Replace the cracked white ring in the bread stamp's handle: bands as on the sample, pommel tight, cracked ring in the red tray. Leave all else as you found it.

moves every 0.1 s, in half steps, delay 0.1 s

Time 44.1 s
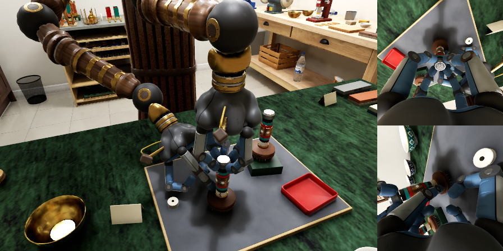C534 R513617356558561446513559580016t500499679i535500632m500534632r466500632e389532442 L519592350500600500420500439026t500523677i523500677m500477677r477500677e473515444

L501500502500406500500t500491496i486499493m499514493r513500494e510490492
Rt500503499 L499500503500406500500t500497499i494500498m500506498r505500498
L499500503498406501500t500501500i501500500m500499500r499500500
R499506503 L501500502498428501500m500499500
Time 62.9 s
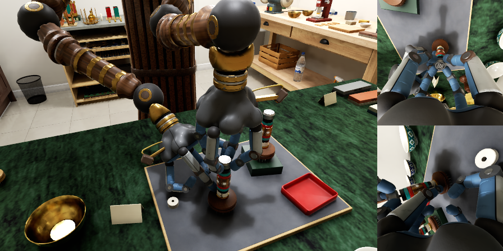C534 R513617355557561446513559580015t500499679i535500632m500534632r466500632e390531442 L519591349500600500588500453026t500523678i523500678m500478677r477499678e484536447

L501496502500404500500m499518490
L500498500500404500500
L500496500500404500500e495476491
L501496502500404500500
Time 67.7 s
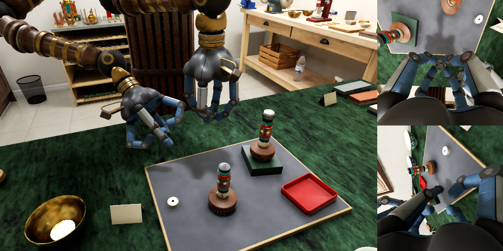C534 R484602383557561446513559580014t500500678i535500632m500534632r466500632e350529453 L514586389500600499460499408026t500523678i522499678m500477677r477499678e444518466

R503500501 L501592519500504500500e506544515
L501592513e510546513
L499590509
L500586506500500500500
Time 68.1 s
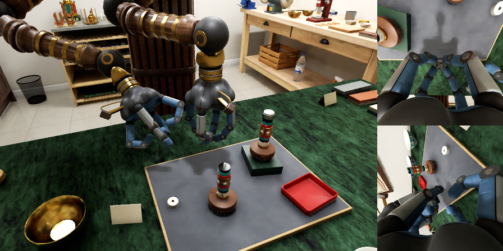C534 R484602383557562446513559580014t500500678i535500632m500534632r466500632e350529454 L514607393500600500457500410026t500523678i522499678m500477677r477499678e444528471

L501570504
L503550501
L503532501
L501520502
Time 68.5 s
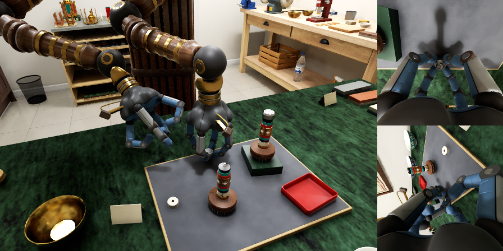C534 R484602383557562446513559580014t500500678i535500632m500534632r466500632e349529454 L514622393500600500457500410026t500523678i522499678m500477677r477499678e447536473

L501514504t500490495i481500490m500514494r518501491
L503510503t500492496i484500492m500510496r514501493
L503504501t500491496i483500491m500512495r515501492
Lt500489494i481500489m500514492r518501490
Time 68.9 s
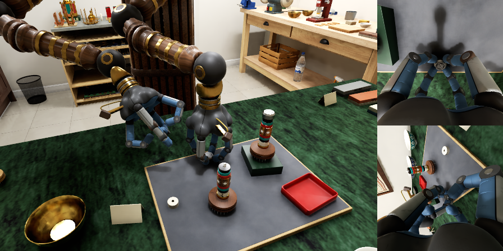C534 R484602383557562446513559580014t500500678i535500632m500534632r466500632e349529454 L514625393500600500457500410027t500523678i523499678m500477678r477499678e448538473

Lt500488494i479500488m500517491r520501489
Lt500487493i478500487r521501488
hold
hold
R503498501
R504498500
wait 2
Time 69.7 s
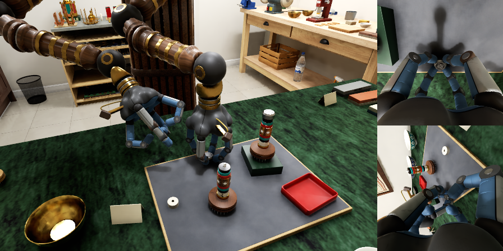C534 R484602383557562446513559580014t500500678i535500632m500534632r466500632e350529453 L514625393500600500457500410026t500523678i522499678m500477678r477499678e448538473

hold
Lt500494497i488500494m500509496r511500495
L503498503t500499500i499500500m500501500r501500500
L503496503t500501500i501500500m500499500r499500500
L501498502t500501500i501500500m500498500r499500500
Lt500502499i501500499m500498499r498500499
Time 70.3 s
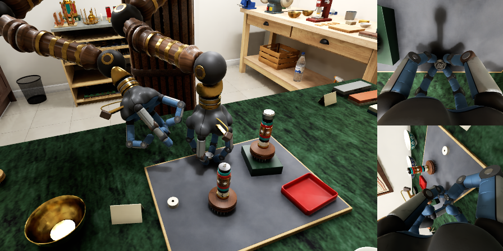C534 R484602382557562446513559580014t500500678i535500632m500534632r466500632e350529453 L514625393500600500457500410030t500525679i524499679m500475678r475499679e448538473

Lt500502499i502500499m500498499r498500499
Lt500508500i510501500m500492500r491501500
Lt500508501m500492501
Li507501501
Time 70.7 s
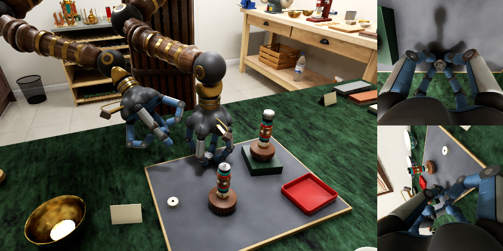C534 R484602383557562446513559580014t500500678i535500632m500534632r466500632e350529453 L514625393500600500457500410040t500530678i530499678m500470678r470499678e448538473

Lm500497501
Lt500501500
L503496503
L503486503m500499500
L501474502
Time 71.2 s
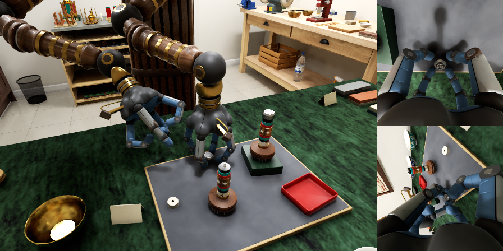C534 R484602382557562446513559580014t500500678i535500632m500534632r466500632e350529453 L514624393500600500457500410048t500534679i534500679m500466679r466500678e448538473

L501460502e496478489
L501444502e493470488
L501424502e492464486
L503410501e492460484
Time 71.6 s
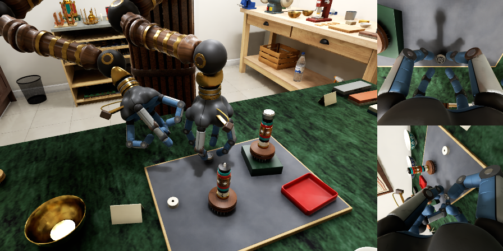C534 R484602382557562446513559580014t500500678i535500632m500534632r466500632e350529453 L514616393500600499458500409049t500534679i534500679m500465679r466500678e446533472

L502402499e492456484
L502402499e493454483
L502402499e498452479
R503500503500500500500 L503402497e500452478
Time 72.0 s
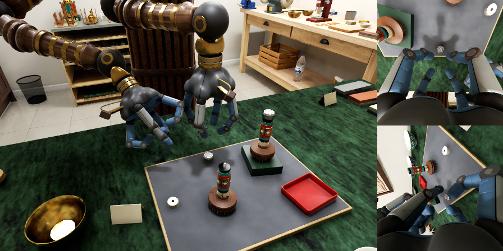C534 R484602382557562446513558580014t500500678i535500632m500534632r466500632e350528453 L514595393500600499457499410049t500534679i534500679m500465679r466499678e443524470

L503406492e504452477
L504418488e508456476
L505444481
L506472472
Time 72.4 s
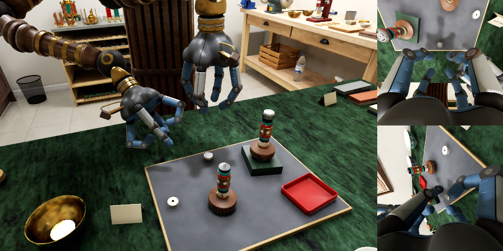C534 R484602383557562446513558580014t500500678i535500632m500534632r466500632e350529453 L514574391500600499457500410049t500534679i534500679m500465679r466500678e442513467

L508490448500498500500
L512496425500496500500
L513498411500496500500
L513500405498496501500e566478442
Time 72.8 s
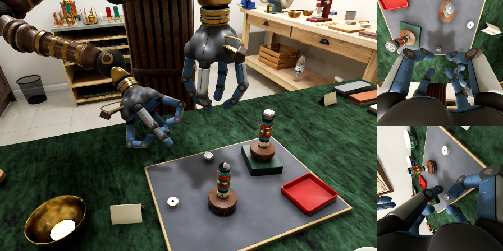C534 R484602383557562446513558580014t500500678i535500632m500534632r466500632e350529453 L515571379501600500459501409049t500534679i534500679m500465679r466500678e449510459

R501498504 L513500405496496501500
L512500410496496501500
L512504425
L508512443496498501500
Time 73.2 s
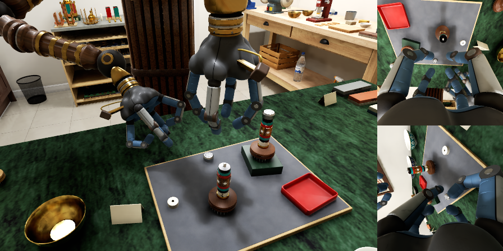C534 R484602383557562446513558580014t500500678i535500632m500534632r466500632e350529454 L518571358501600501462501408049t500534679i534500679m500465679r466500678e464505447

L504532471
L502552493e521522492
L501556502e514524497
L501546502
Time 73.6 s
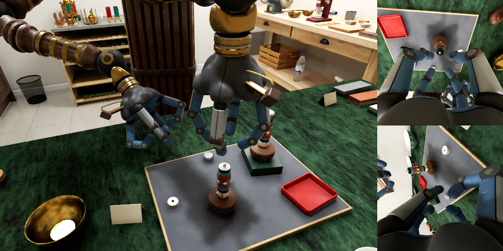C534 R484602383557562446513558580014t500500678i535500632m500534632r466500632e350529454 L519578349500600501462501407049t500534679i534500679m500465679r466500678e472507443

L501528504
hold
hold
hold
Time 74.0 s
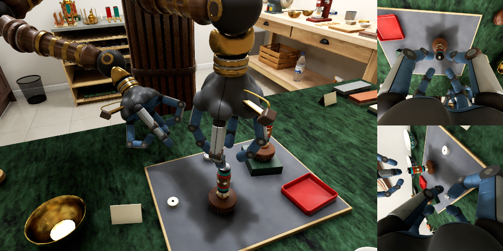C534 R484602383557562446513558580014t500500678i535500632m500534632r466500632e350529454 L519585349500600500462500407049t500534679i534500679m500465679r466500678e472510444

hold
L503518503t500498500i499500500m500502500r502500500
L503540503t500498499i496500499m500504499r503500499
L503560503t500499500i499500500m500501500r501500500
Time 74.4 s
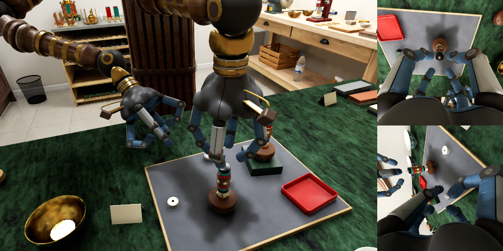C534 R484602383557562446513558580014t500500678i535500632m500534632r466500632e350529454 L519587349500600500462500407047t500533678i534500679m500466679r466500678e473513444

L503570501t500499499i497500499m500502499r502500499
L501574504t500496499i494500498m500506498r506500498e526532494
L501570504t500497501i498500501m500502501r503500501
L501554504i499500501m500502501
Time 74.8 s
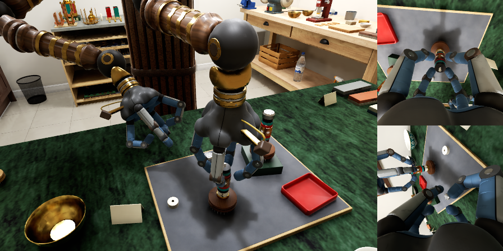C534 R484602383557562446513558580014t500500678i535500632m500534632r466500632e350529454 L519601349500600500462500407042t500531678i530500678m500469678r469500677e475518444

L501542504t500501501m500499501r499500501
L501530502t500496498i493500497m500507497r506500497
L501526504500500500500t500498499i498500499m500502499r502500499
L500514504t500496498i495500498m500505498r505500498
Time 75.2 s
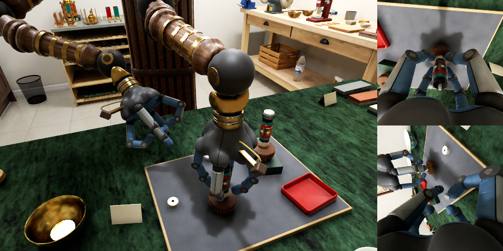C534 R484602383557562446513558580014t500500678i535500632m500534632r466500632e350529454 L519612349500600500463500407038t500529678i528500678m500472678r472500678e478524445

Lt500497499i496500499m500504499r504500499
hold
Lt500502502i503500502m500497502r497500502
Lt500500502i505500502m500499503r499500503
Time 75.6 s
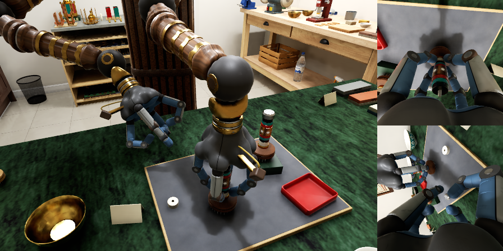C534 R484602383557562446513558580014t500500678i535500632m500534632r466500632e350529454 L519614350500600500463500407028t500525677i523500677m500477676r477500676e478525445

Lt500498502m500500502
Lt500496501m500503501r503500501
Lt500495500m500505500r505500500
Lt500498499i497500500m500503499r503500499
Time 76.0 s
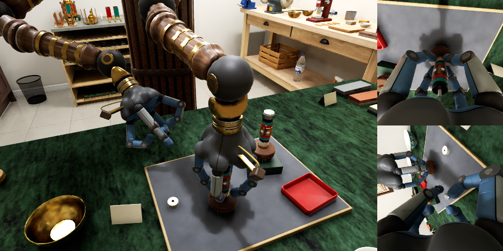C534 R484602383557562446513558580014t500500678i535500632m500534632r466500632e350529454 L519614350500600500463500407028t500524679i528500678m500476679r475500679e478525445

Lt500495497i492500497m500507496r507500496
Li492500497m500507496
Lt500495498
Lr505501498
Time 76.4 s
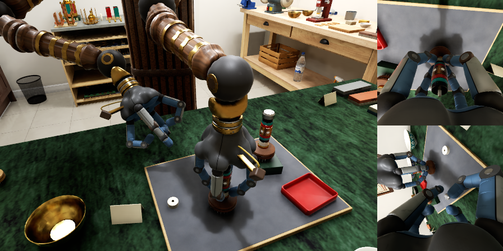C534 R484602383557562446513558580014t500500678i535500632m500534632r466500632e350529454 L519614350500600500463500407023t500522678i523500677m500479678r479500678e478525445

hold
Lt500497498i499500499m499504498r502501499
Li499500500
L501494502
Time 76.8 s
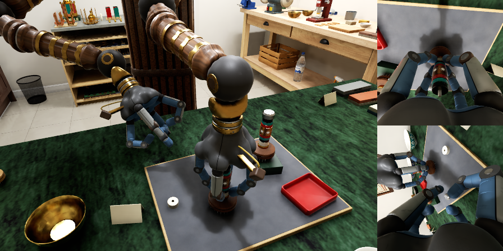C534 R484602383557562446513558580014t500500678i535500632m500534632r466500632e350529454 L519614350500600500463500407023t500522679i523500677m500479678r479500678e478525445

L503476501
L503454503
L501436504e495468491
L499428503i498500499r503500499e496462489
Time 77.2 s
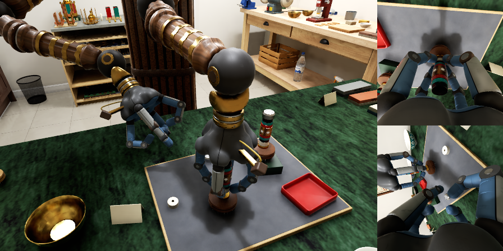C534 R484602383557562446513558580014t500500678i535500632m500534632r466500632e350529454 L519609349500600500463500407024t500522678i524500677m500479678r479500678e477523445

L501426502t500496499i497501499m499505498r504500499e500466489
L503428503t500495498i496501498m499506497r504500498e501468491
L503432503r505500498e503468490
L506438504i496500498
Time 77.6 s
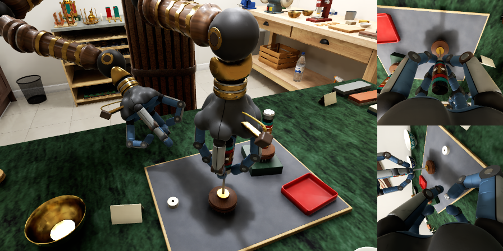C534 R484602383557562446513558580014t500500678i535500632m500534632r466500632e350529454 L519593350500600500463500407024t500522679i523500677m500479678r479500678e473515444

L523448504
L545462506500498500500
L566478509
L579488510501498502500
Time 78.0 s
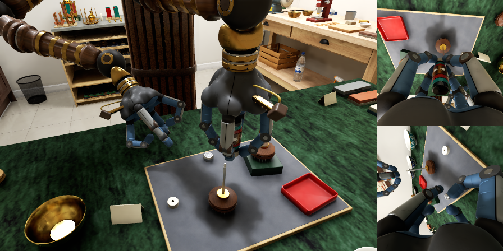C534 R484602383557562446513558580014t500500678i535500632m500534632r466500632e350529454 L524582350500600500463500407023t500522679i523500677m500479678r479500678e474510443

L585494510501496502500e556492474
L585498510e555492476
L583498511499498498500
L584498512499498498500
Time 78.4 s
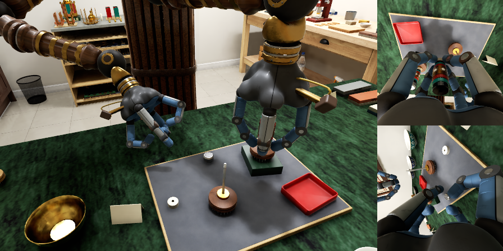C534 R484602383557562446513558580014t500500678i535500632m500534632r466500632e350529454 L542581352499600500465500406023t500522679i523500677m500479678r479500678e483508438

L584498512500498500500
L585500510500496500500
L583508511e568502482
L577520511499498498500e561504487
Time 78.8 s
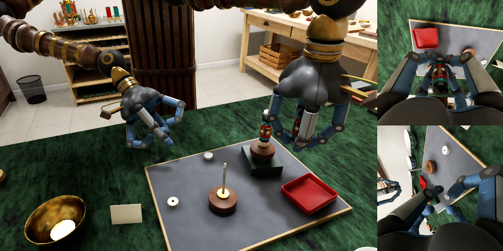C534 R484602383557562446513558580014t500500678i535500632m500534632r466500632e350529454 L561581354500600500467500406023t500522679i523500677m500479678r479500678e495510435

L559536509
L541554506
L521568505500498500500
L508578505
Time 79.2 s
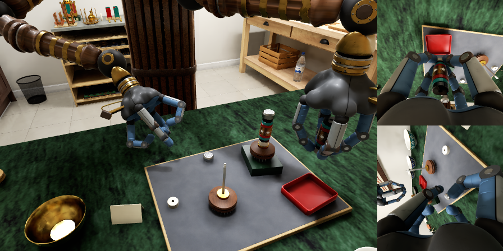C534 R485602383557562446513558580014t500500678i535500632m500534632r466500632e350529454 L575590355500600500468500405023t500522679i523500677m500479678r479500678e506513434

L501580502
L499576503497500499500e526534505
L498560505
L499540503
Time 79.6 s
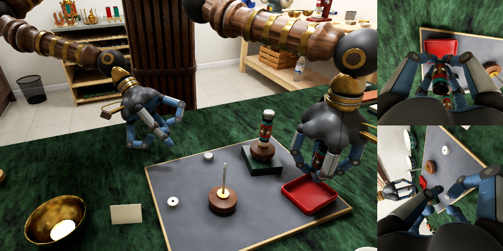C534 R484602383557562446513558580014t500500678i535500632m500534632r466500632e350529454 L576608355500600501468501405023t500522679i523500677m500479678r479500678e511521435

L499520503
L499504503
hold
Li496500498m498505498r504501498
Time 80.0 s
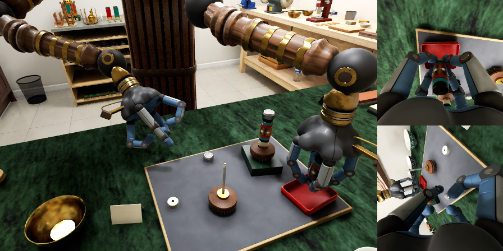C534 R485602383557562446513558580014t500500678i535500632m500534632r466500632e350529454 L576614355500600500468500405023t500522679i523500677m500479678r479500678e512524436

hold
hold
hold
L498494505
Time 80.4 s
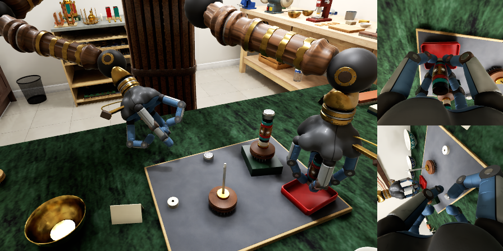C534 R484602383557562446513558580014t500500678i535500632m500534632r466500632e350529454 L576614355500600500468500405023t500522679i523500677m499479678r479500678e512524436

hold
L499496503
hold
hold
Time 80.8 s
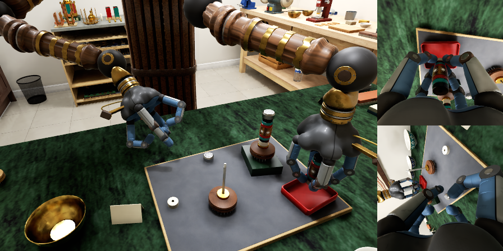C534 R484602383557562446513558580014t500500678i535500632m500534632r466500632e350529454 L576614355500600500468500405023t500522679i523500677m499479678r479500678e511524436

hold
L499510503
L499524503
L500532504
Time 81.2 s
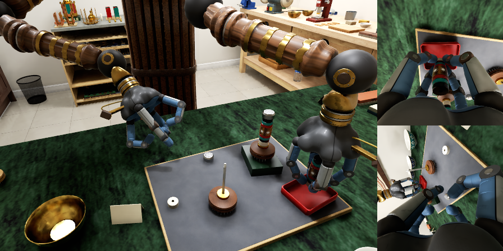C534 R484602383557562446513558580014t500500678i535500632m500534632r466500632e350529454 L576616355500600500468500405023t500522679i523500677m499479678r479500678e512525436

L500530504
L499526503
L499520503
L499510503
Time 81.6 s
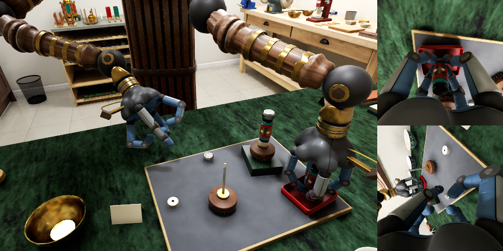C534 R485602383557562446513558580014t500500678i535500632m500534632r466500632e350529454 L576623355500600500468500405023t500522679i523500677m499479678r479500678e514528437

L499502503t500496498i497501498m500504498r504500498
Lt500499499i499501499m500502499r501500499
Lt500501500i501500500m500499500r499500500
Lt500502500i501500500r499500500
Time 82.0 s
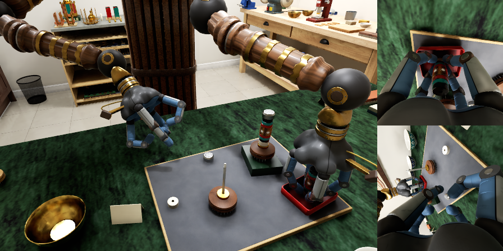C534 R484602383557562446513558580014t500500678i535500632m500534632r466500632e350529454 L576624355500600500468500405024t500522678i523500677m499478678r478500678e515529437

Lt500502500i502500500m500498500r498500500
Lt500503500i503500500m500497500r497500500
Lt500505500i504500500m500495500r495500500
Li502500500m500494500r495500500
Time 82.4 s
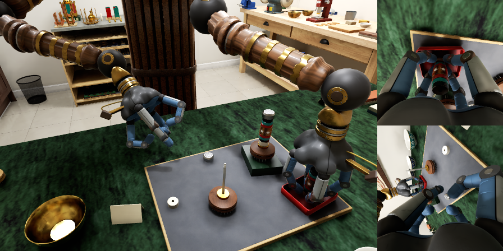C534 R484602383557562446513558580014t500500678i535500632m500534632r466500632e350529454 L576624355500600500468500405028t500524678i526500677m499477678r477500678e515529437

L500498504t500504501i499500500r495500501
Lt500503501m500497501
Li498500500m500500501r499500500
Lt500502501
Lm500501500r501500500
